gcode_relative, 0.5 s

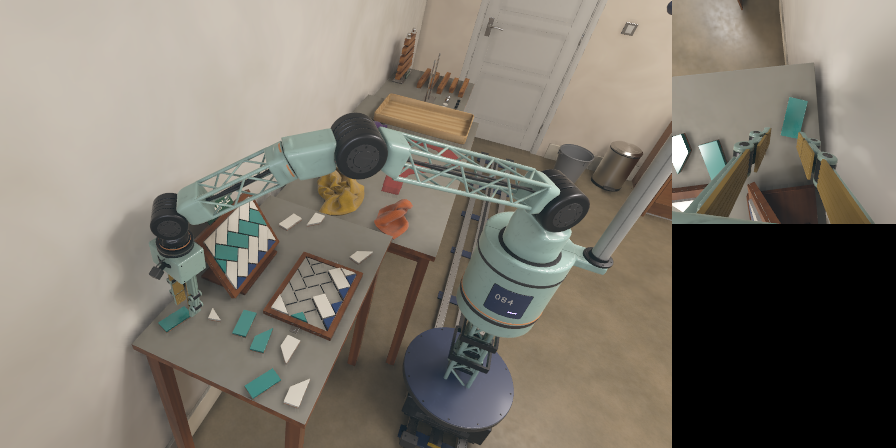R 611 -889 69, -3 -4 -100, -24 -97 4, 52. Base. Camera 1214 -274 1084, -73 -23 -65, -38 92 10

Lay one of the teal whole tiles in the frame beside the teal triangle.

G91 G1 X7.5 Y-11.8 Z-11.8 A0.1 B0.0 C-3.5 S52.1
